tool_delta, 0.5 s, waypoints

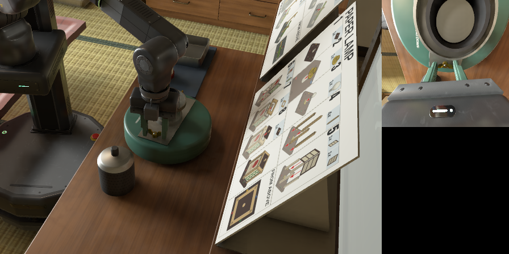R -53 767 809, 0 100 0, 99 0 -16, 39. Camera 849, 3 68 74, 100 -5 0

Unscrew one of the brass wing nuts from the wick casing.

R500500499500500500487
